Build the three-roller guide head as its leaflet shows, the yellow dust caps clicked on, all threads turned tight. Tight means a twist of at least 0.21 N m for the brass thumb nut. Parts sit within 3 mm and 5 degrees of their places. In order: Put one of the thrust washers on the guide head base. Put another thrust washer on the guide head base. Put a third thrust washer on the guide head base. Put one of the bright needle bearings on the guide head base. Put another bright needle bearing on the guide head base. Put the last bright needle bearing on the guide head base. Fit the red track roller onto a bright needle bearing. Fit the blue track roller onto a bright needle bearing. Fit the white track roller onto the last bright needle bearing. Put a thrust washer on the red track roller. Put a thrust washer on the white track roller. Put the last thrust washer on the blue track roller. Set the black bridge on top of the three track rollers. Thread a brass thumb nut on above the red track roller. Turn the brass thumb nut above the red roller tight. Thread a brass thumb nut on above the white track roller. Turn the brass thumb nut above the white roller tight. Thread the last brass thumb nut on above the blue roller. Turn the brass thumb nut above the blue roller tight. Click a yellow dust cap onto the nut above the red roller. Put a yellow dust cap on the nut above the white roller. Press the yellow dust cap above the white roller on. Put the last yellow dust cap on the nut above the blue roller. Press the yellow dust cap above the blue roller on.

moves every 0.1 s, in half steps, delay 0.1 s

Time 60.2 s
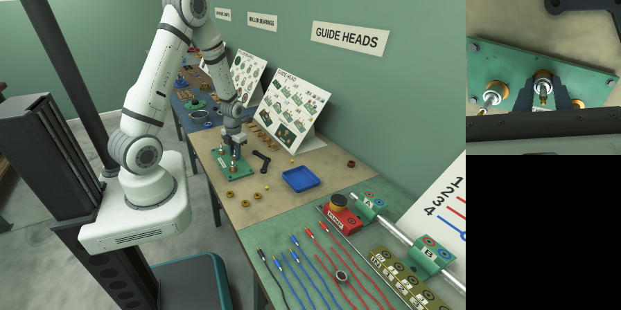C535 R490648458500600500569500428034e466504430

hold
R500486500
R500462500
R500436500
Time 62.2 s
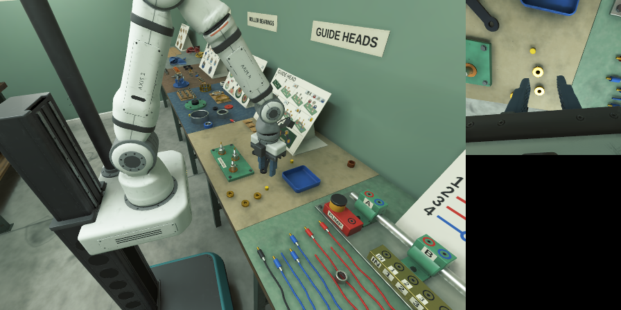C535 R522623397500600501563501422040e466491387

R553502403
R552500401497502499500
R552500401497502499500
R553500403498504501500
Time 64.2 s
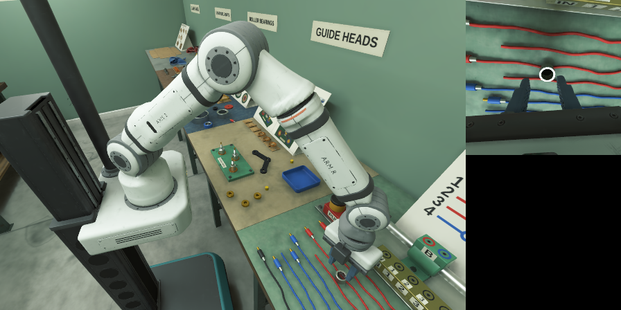C535 R559643328500600500556500417040e497519353

R511522494
R509528495
R503528497
R499528498
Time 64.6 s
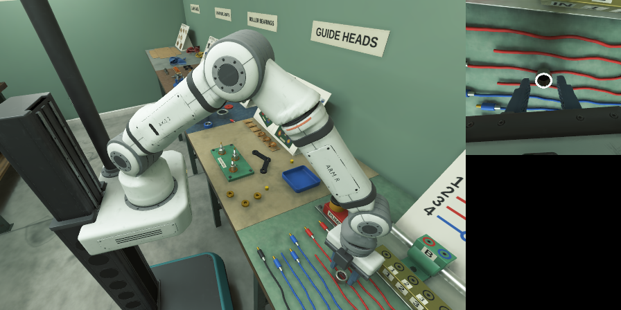C535 R560649327500600500556500417040e500523352

R500524500
R500514500
hold
hold
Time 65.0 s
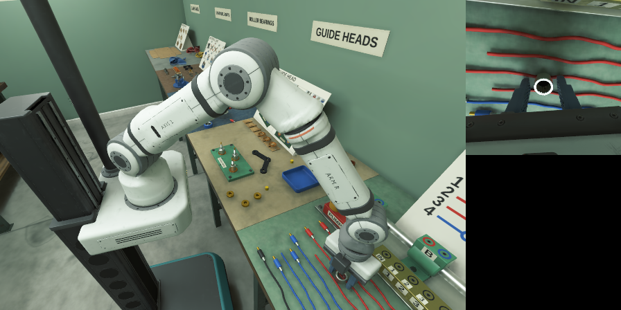C535 R560652327500600500556500417040e501525351

R500498500500500500476
hold
hold
hold
hold
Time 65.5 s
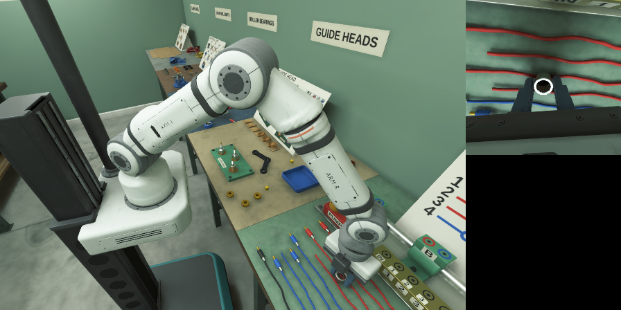C535 R560652327500600500556500417027e501525351

hold
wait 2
R500474500
R500446500
R498422501
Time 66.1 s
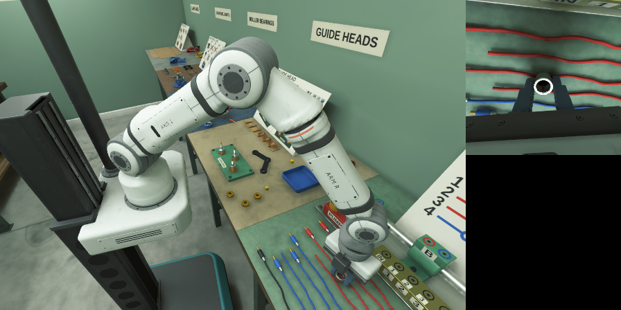C535 R561649327501600500556499417027e499522352

R497412503
R489410517501502502500
R476420534
R462442560
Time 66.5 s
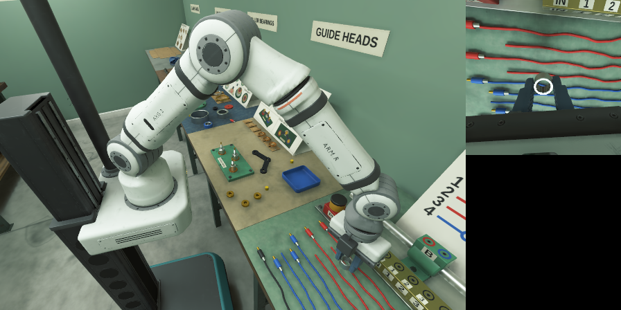C535 R559630330500600500555500417027e490511357

R449464579500502500500
R442482590
R439494593
R437500594
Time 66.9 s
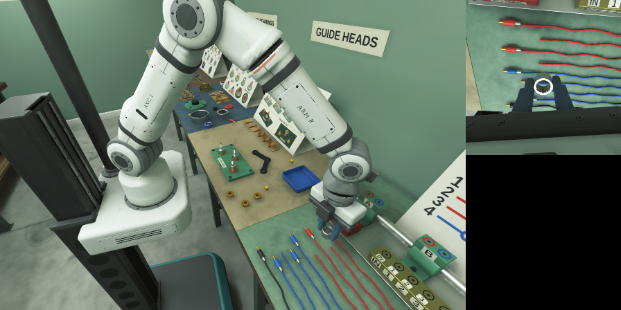C535 R548624347500600499554499416027e481501367

R439500593
R439498593502502499500
R439498593
R439500591
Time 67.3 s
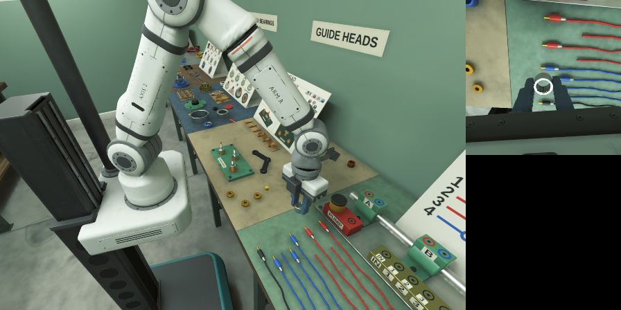C535 R535624367501600500554499416027e472494377

R439500593
R439500593501502502500
R439500593
R441498593
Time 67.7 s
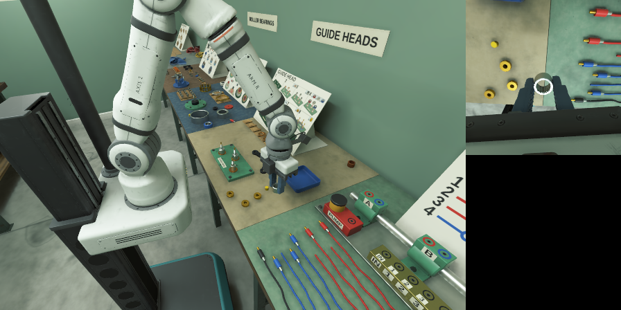C535 R522624387500600499553499415027e464490385

R441498593
R441500593502502499500
R441500593
R439500593
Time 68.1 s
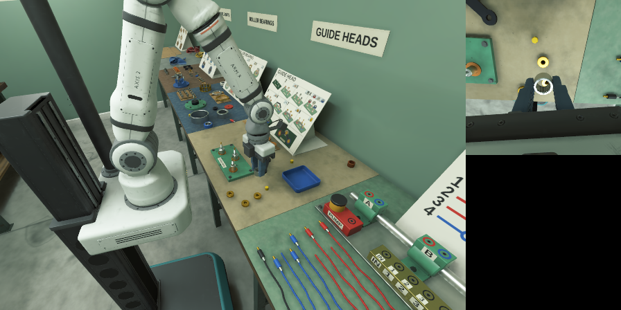C535 R509624407501600499552499415027e457488393

R442500594
R442502594503502501500
R443506592
R448520582
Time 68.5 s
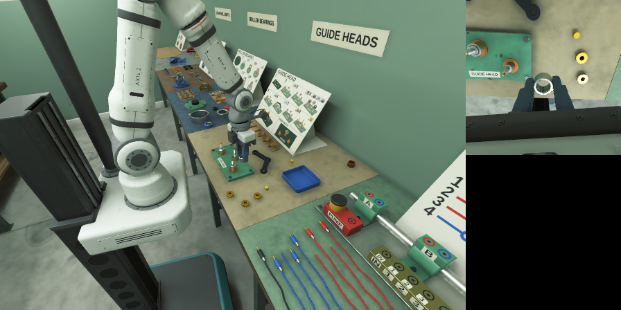C535 R496624427501600500551499414027e452488401

R457538570
R475554543
R493560517
R501554504
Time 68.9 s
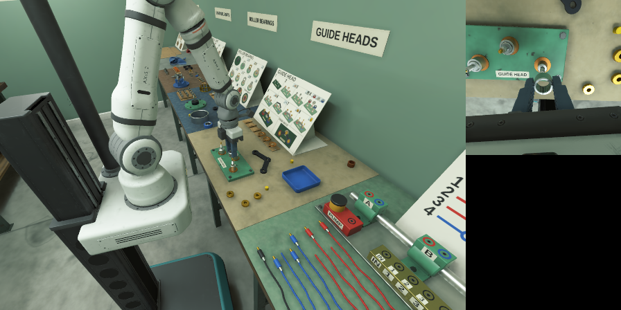C535 R488633439500600500551500414027e457492412

R502542499500502500500
R500524500
hold
hold
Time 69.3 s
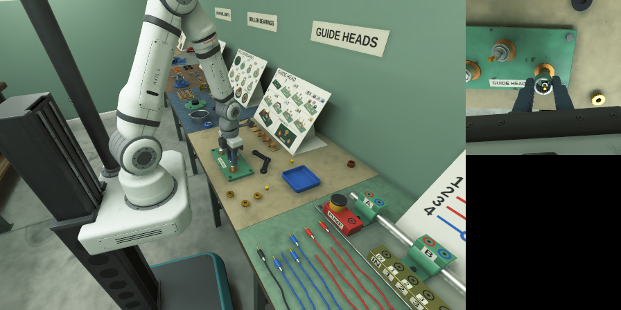C535 R488641439500600500550500414027e462496416

hold
R502506499
R503512497
R501520497
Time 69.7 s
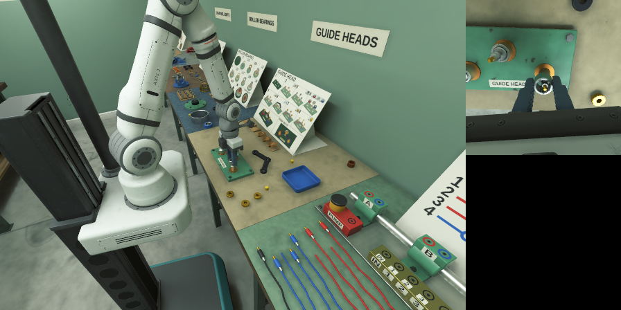C535 R488642439500600500550500414027e463496417

R499524498
R500526500
R500522500
R500514500
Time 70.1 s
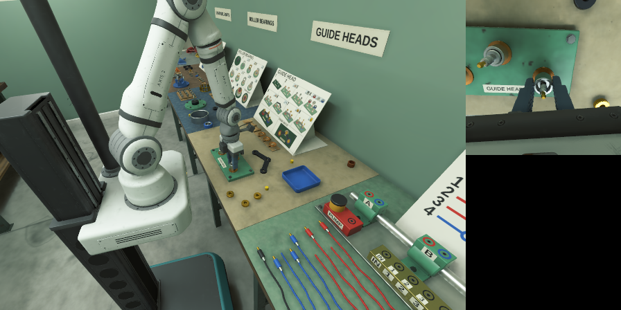C535 R488647439500600500550500414027e467500420

hold
hold
hold
R500498500500500500510
hold
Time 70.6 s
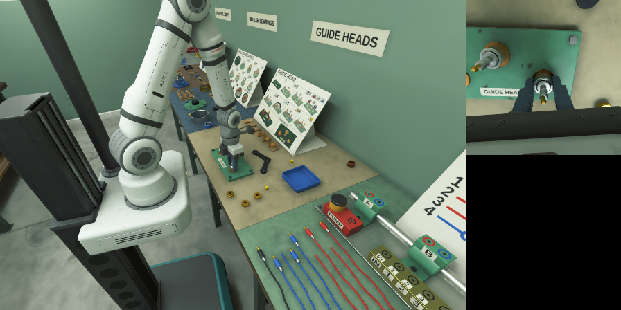C535 R488648439500600500550500414027e468500421

hold
hold
R500486500
R500462500
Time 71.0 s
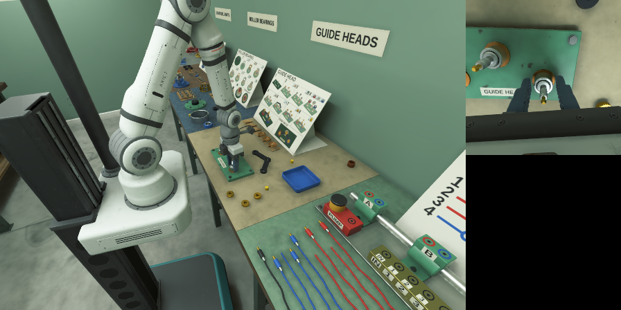C535 R488648439500600500550500414037e467499420

R500436500502502499500
R500418500501508497500
R506416487501512497525
R519428464501514497500
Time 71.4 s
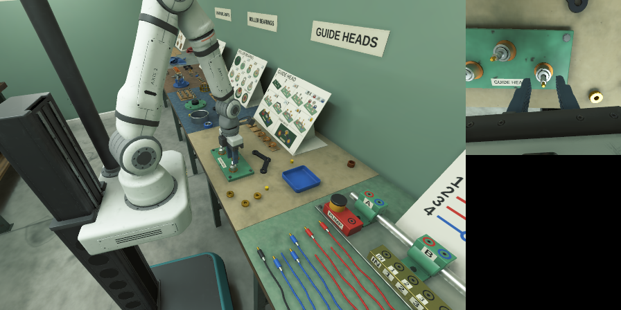C535 R489633439502600501547500412037e455490408

R533450438501514497500
R545474417501514496500
R550490406501516496500
R553498403501516496500
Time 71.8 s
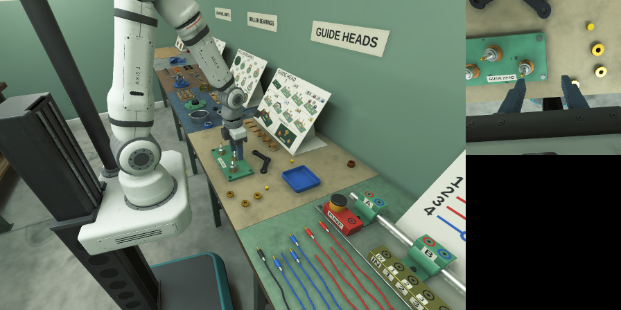C535 R496624424504600502538500407062e451487396

R552502401501516496500
R552502401501516496500
R554502401500516494500
R554502401500516494500
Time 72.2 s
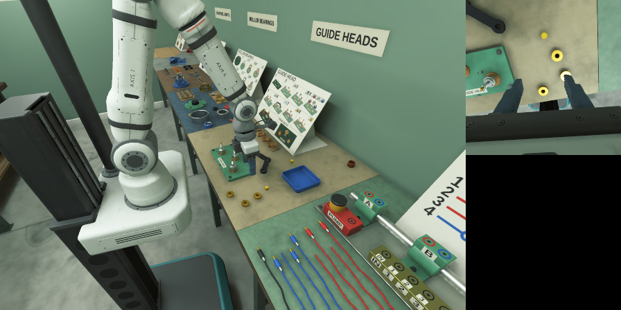C535 R507624403507600503526501404062e455487388

R554500401500516494500
R554500401498516494500
R554502401498516494500
R554502401499516496500
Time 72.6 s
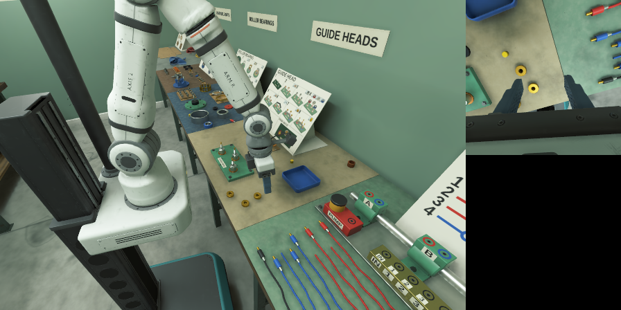C535 R519624382512599502515500401062e460489381

R554502401501518496500
R554502401500516494500
R554502401498516494500
R556502400498516494500
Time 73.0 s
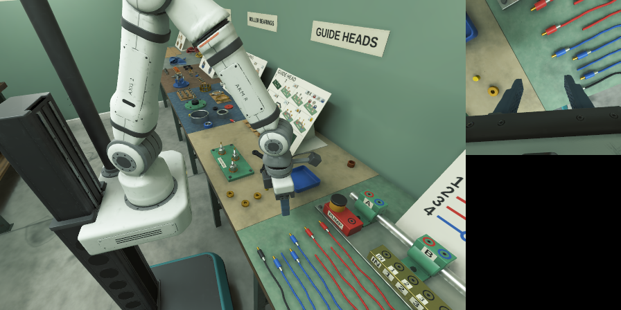C535 R530624361515599501503501400062e467492371

R556502398498516494500
R554502399498516494500
R554500401498516494500
R552500401499516496500
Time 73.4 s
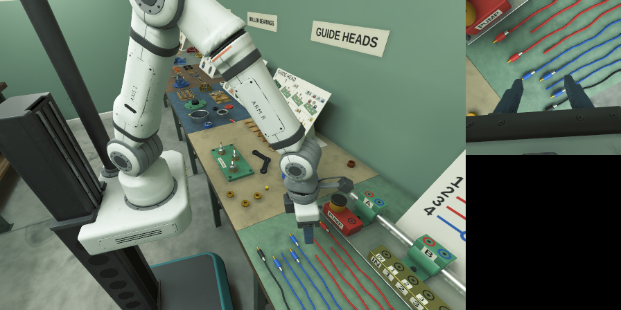C535 R542624339519598499491501400062e474497362

R554500401499516496500
R554500401498516494500
R552500401498518494500
R552500399498518494500
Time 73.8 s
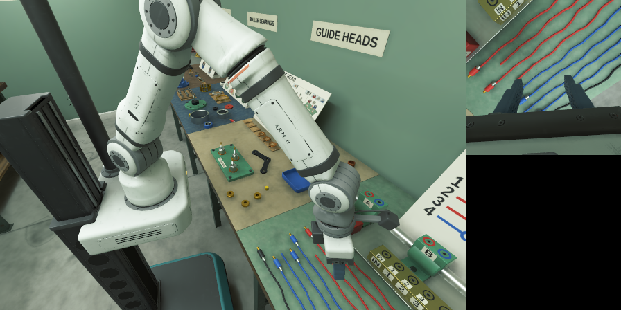C535 R553624318522598496479501402062e481505351

R552500399498516494500
R552500399498516494500
R552500401496516495500
R554500401496516495500
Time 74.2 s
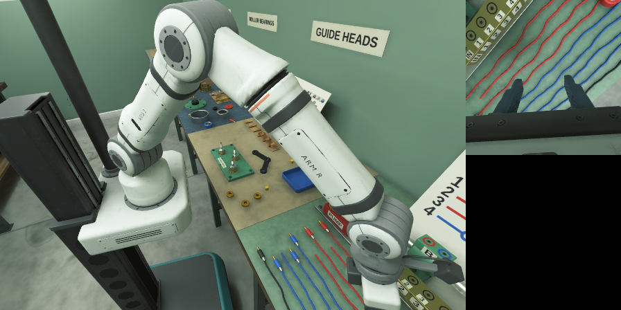C535 R564624296524597492467501406062e487515341

R554500401496516495500
R552500399498516494500
R552502399498516494500
R554504399496516495500
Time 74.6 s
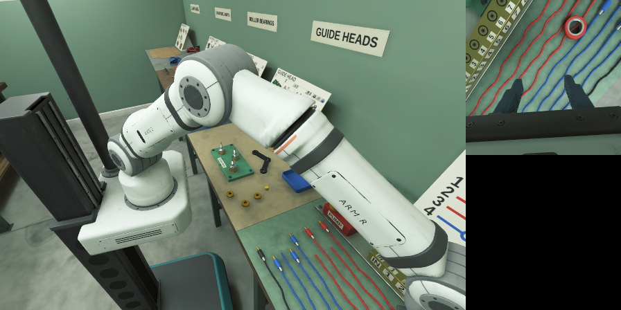C535 R576624274526596488456501410062e493531331

R551516404496516495500
R546534414496516495500
R535554435496514495500
R520570461496512495500
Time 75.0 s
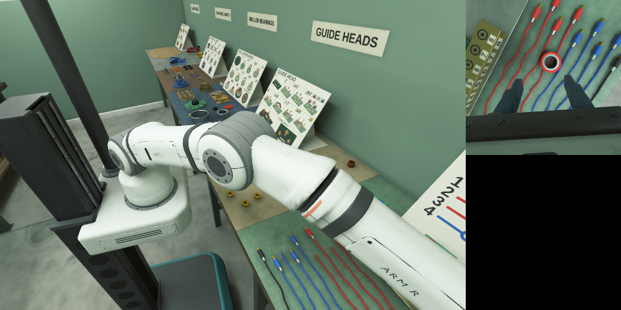C535 R586629255527595483446500416062e500555322

R509570484497510497500
R503558497
R502538499499502498500
R500518500
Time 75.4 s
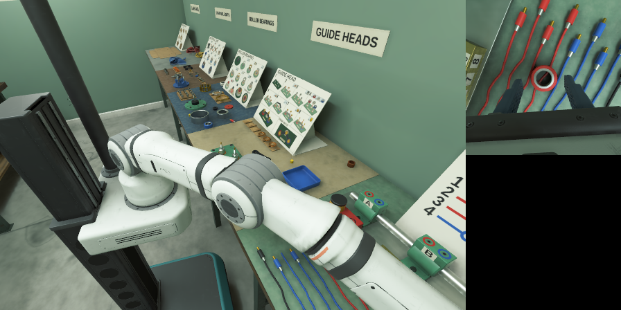C535 R588642252527594480441500419062e501564320

hold
hold
R504510499
R505520496
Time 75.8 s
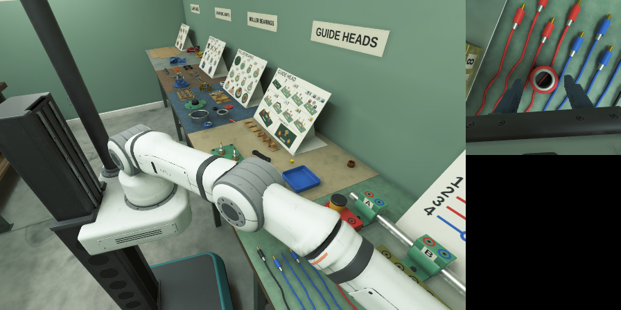C535 R588644252528594480441500419062e502565320

R505528496
R503524497
R500524500
R500520500
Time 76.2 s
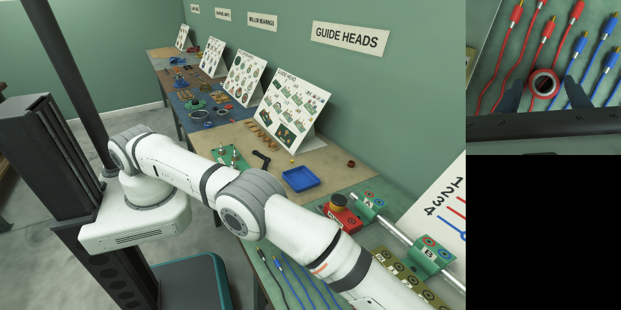C535 R589649251528594480441500419062e502571319

R498514501
hold
hold
R500498500500500500476
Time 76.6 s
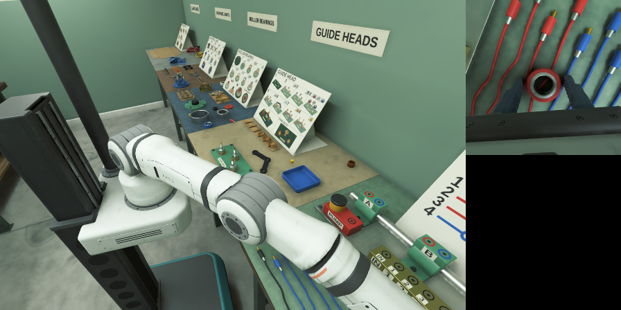C535 R588652251528594480441500419062e502572319

hold
hold
hold
hold
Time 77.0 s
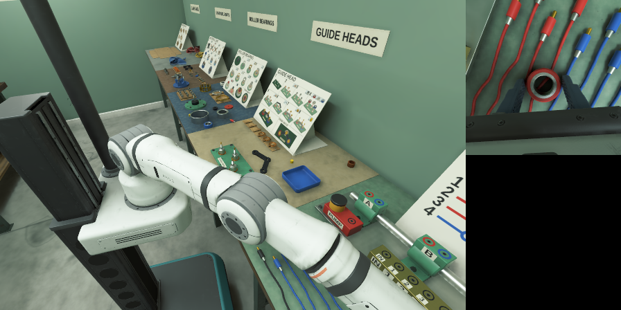C535 R589651251528594480441500419049e502572319

hold
hold
hold
R500476500
R500448500
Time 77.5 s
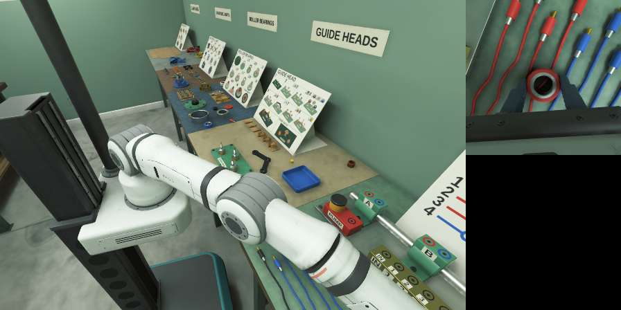C535 R589650251528594480441500419049e502571319

R500420500500498500500
R497408503500496500500
R491410518500496500500
R484418539500496500500
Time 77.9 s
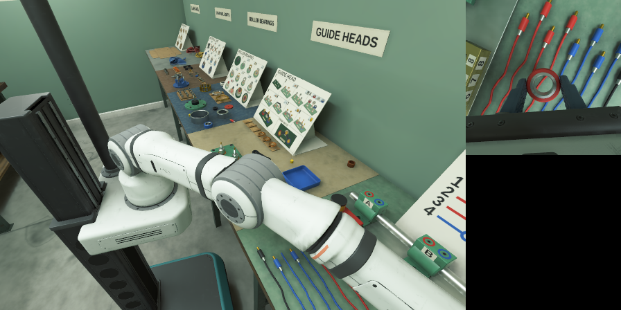C535 R588632252528594481443500418049e500557321

R474440571500494500500
R463462595500494500500
R456482611500494500500
R453494614501494502500
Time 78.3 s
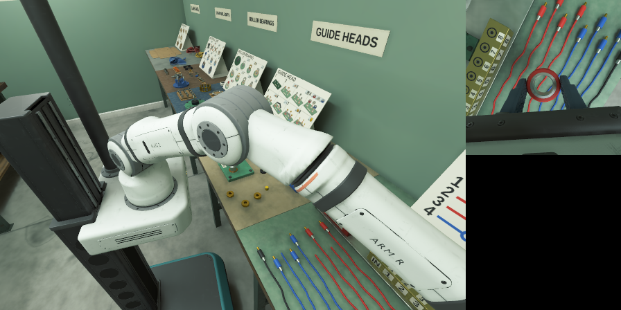C535 R581623271530594481446500416049e494531332

R453500614501494502500
R453500614503494501500
R454500616503492501500
R455500613501492502500
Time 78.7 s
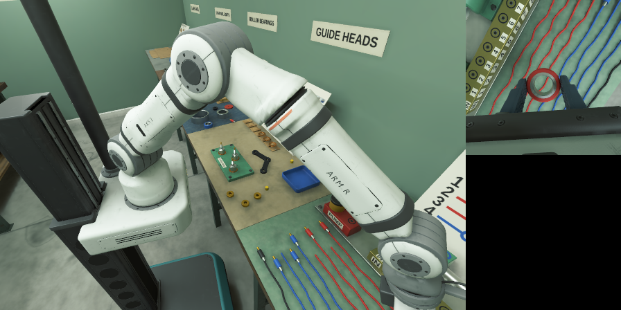C535 R571623295530594483450500413049e488514344

R455500613501494502500
R455500615503494501500
R455500613502494499500
R455500613500494500500
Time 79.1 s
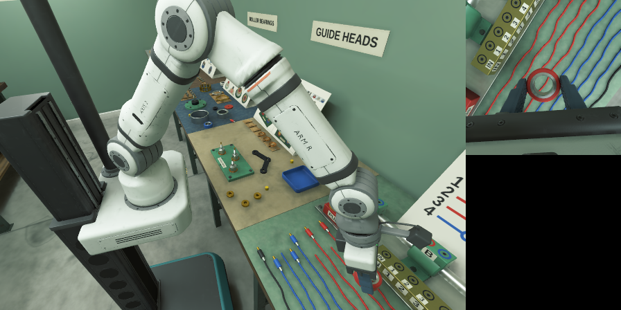C535 R562623319531594484454500411049e482504356

R455500613500494500500
R455498613501494502500
R457498613503494501500
R457500613502492499500
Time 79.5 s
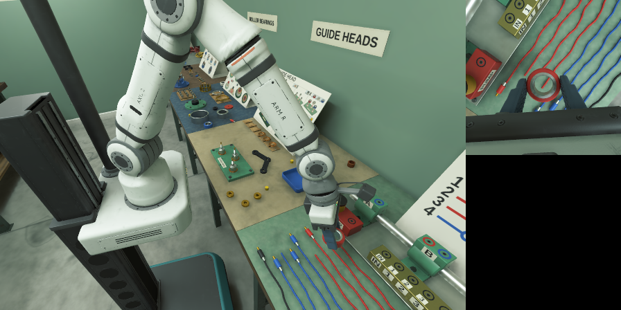C535 R552623344531594485458500409049e475497368

R452500612502492499500
R450500611501494502500
R445500610501494502500
R442500607500494500500
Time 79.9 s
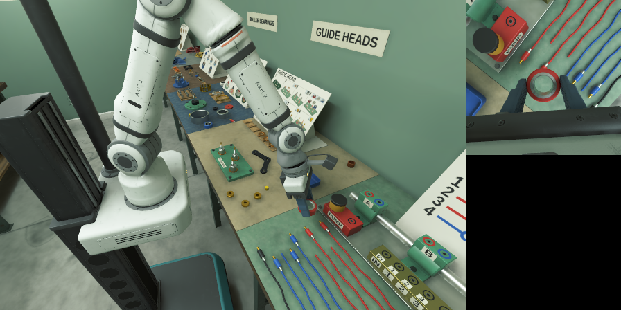C535 R541623368532594487463500407049e469492379

R437500605502494499500
R434500603503492501500
R434502601501492502500
R434502601501494502500
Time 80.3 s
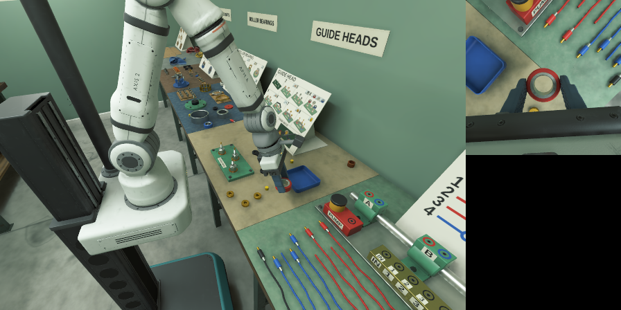C535 R528623390533594489467500405049e460489388

R434502601501494502500
R435502599500494500500
R435502599500494500500
R436500601501494502500
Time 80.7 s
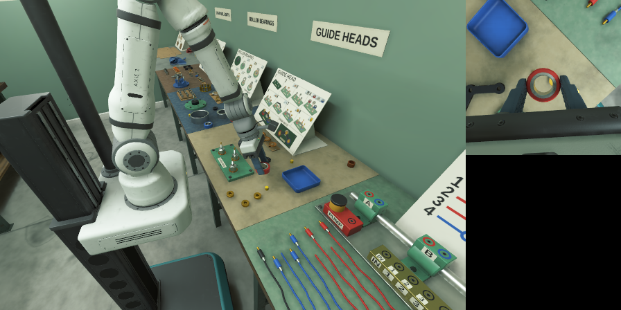C535 R513623412533594490472500404049e453487397

R436500601501494502500
R436500601502494499500
R436500601502494499500
R436500603501494502500
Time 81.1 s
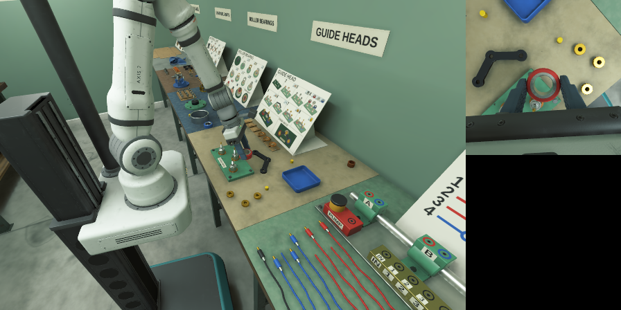C535 R499623433534594492476500403049e447487405

R436500603501492502500
R437502605500492500500
R437502605500494500500
R438508602501494502500
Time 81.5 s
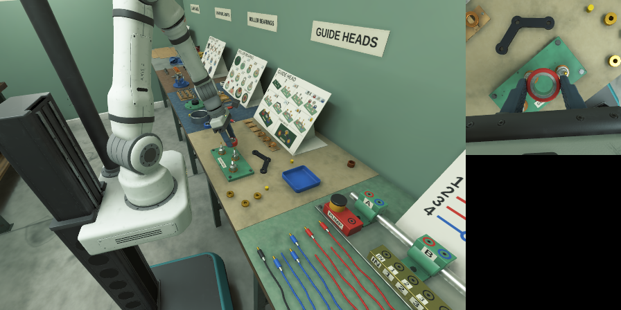C535 R485623455534594493481500402049e442489415

R447524586501494502500
R458542568
R476554540500496500500
R491560516500496500500
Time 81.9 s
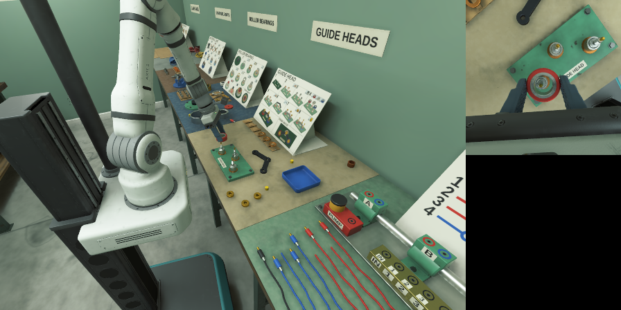C535 R475631470534594494484500401049e441495429

R501554502
R502542499
R500522500
hold
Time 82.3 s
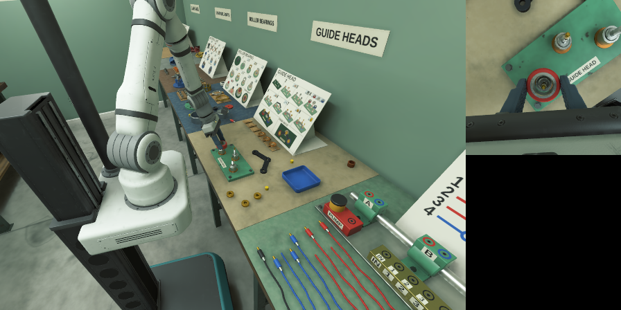C535 R476641470534594495485500401049e443500437

hold
hold
R498506501
R498512501
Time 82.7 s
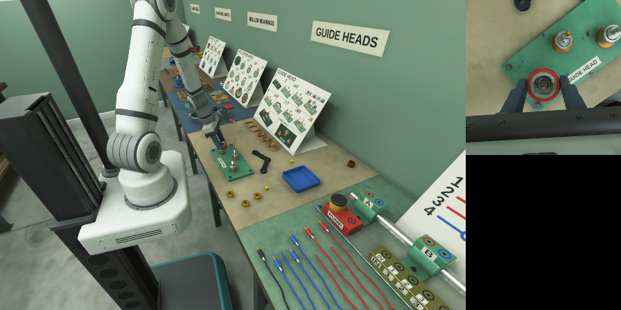C535 R475641470534594495485500401049e443501437

R498520501
R500524500
R499524498
R500520500
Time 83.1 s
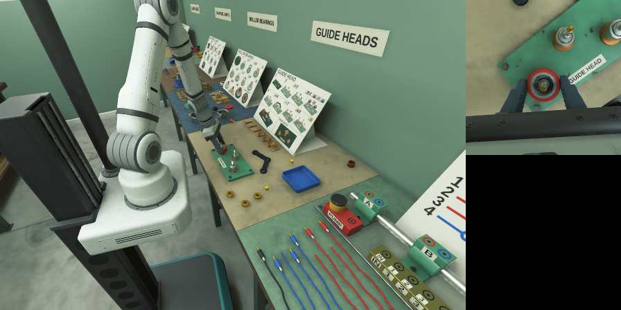C535 R475646470534594495485500401049e444504441

R500512500
hold
hold
R500498500501500502510
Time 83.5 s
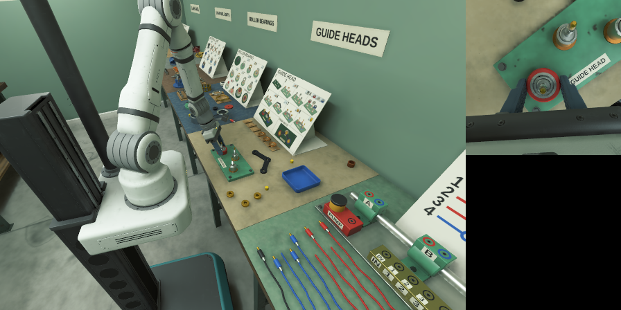C535 R475648470534594495485500401049e445505443

R500498500501500502509
hold
hold
R499496498
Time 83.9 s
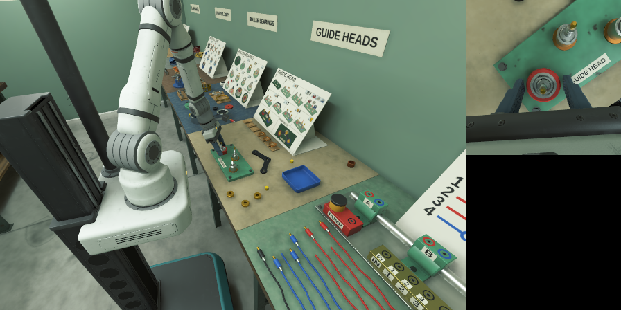C535 R475647470534594495485500401058e445505442

R500476500
R500452500
R500428500501500502500
R499418503500502506504
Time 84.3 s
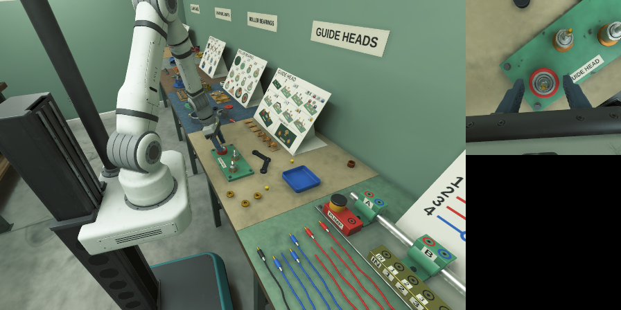C535 R475638470533594495485500401058e443499435

R493422522501504508500
R484436546501504508500
R475460574501504510500
R471480593501504510500
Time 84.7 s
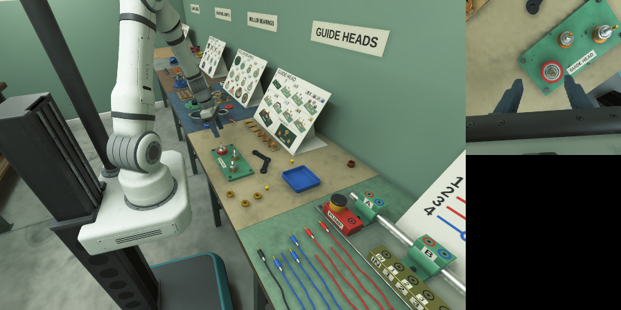C535 R472624479526596496482500402062e439494427

R468494602501504510500
R467500605501504510500
R466502603504506511500
R468502602504506511500
